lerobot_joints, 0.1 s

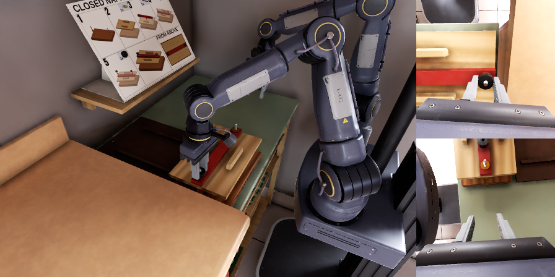R joints -66 26 -68 103 26 68 -98, 412 -104 187, 1 34 -94, 100 -2 1, 44. L joints -51 47 -90 101 -146 -68 -51, 430 300 128, 0 0 -100, 12 99 0, 29. Torso joints 438. Base. Camera 161 797 680, 35 -71 -61, -89 -45 1
{"right_j1.pos": -66.4, "right_j2.pos": 26.4, "right_j3.pos": -67.6, "right_j4.pos": 103.0, "right_j5.pos": 26.1, "right_j6.pos": 67.7, "right_j7.pos": -98.1, "right_grip.pos": 40, "left_j1.pos": -50.5, "left_j2.pos": 47.4, "left_j3.pos": -89.7, "left_j4.pos": 101.0, "left_j5.pos": -146.4, "left_j6.pos": -67.8, "left_j7.pos": -50.6, "left_grip.pos": 26, "t1.pos": 437.7, "forward.pos": 0.0, "left.pos": 0.0, "turn_left.pos": 0.0}

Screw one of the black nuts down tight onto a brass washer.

{"right_j1.pos": -66.4, "right_j2.pos": 26.4, "right_j3.pos": -67.5, "right_j4.pos": 103.0, "right_j5.pos": 26.1, "right_j6.pos": 67.7, "right_j7.pos": -98.1, "right_grip.pos": 40, "left_j1.pos": -50.4, "left_j2.pos": 46.9, "left_j3.pos": -89.4, "left_j4.pos": 101.0, "left_j5.pos": -146.9, "left_j6.pos": -67.6, "left_j7.pos": -53.1, "left_grip.pos": 17, "t1.pos": 437.8, "forward.pos": 0.0, "left.pos": 0.0, "turn_left.pos": 0.0}
